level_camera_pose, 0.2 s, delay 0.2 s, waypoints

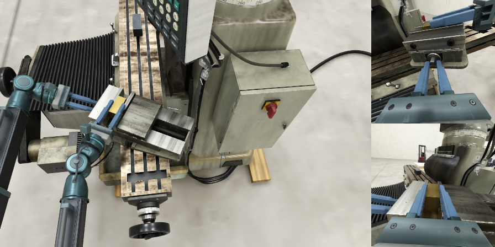R -195 795 513, 34 4 94, 94 0 -34, 32. L -290 869 552, 94 34 -8, -13 12 -98, 18. Camera 898, 4 87 49, 100 -5 0
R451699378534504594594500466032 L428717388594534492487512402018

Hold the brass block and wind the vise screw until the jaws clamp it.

R452699378534503594594500466000 L427717388594534493469571436000
